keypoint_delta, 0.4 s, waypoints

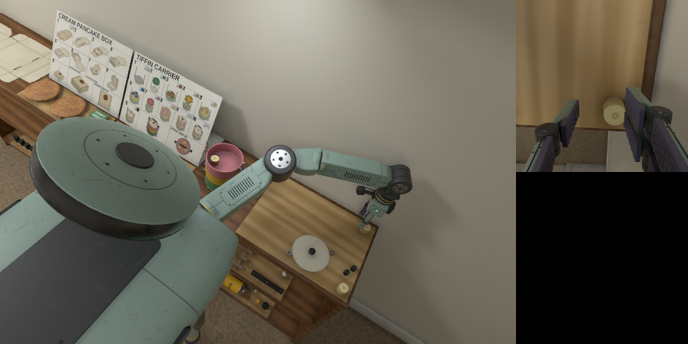R 528 942 545, -1 100 -1, 48 1 88, 46. Base. Camera 1037, 12 79 60, 99 -15 0

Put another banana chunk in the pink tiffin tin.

R528505502500501501502500500 B500500500
